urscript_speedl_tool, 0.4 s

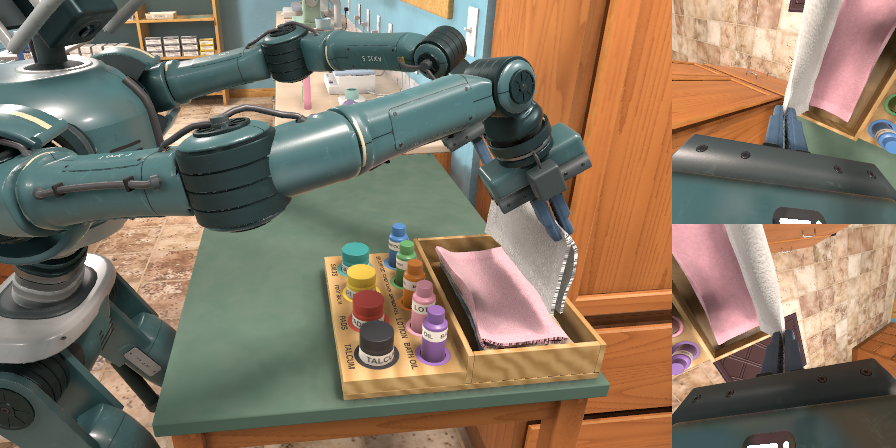R 272 314 603, 49 87 9, 86 -50 7, 5. L 254 316 812, 50 86 -4, -86 50 -10, 5. Base. Camera 522, -1 45 89, 100 2 0

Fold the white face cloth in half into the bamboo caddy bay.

speedl(in_tool([-0.002, 0.012, 0.062, -0.13, 0.00, -0.01]), a=5) # right
rq_move(244) # right
speedl(in_tool([-0.005, -0.014, 0.060, 0.13, 0.00, -0.01]), a=5) # left
rq_move(243) # left
set_base([0.000, 0.000, 0.000])
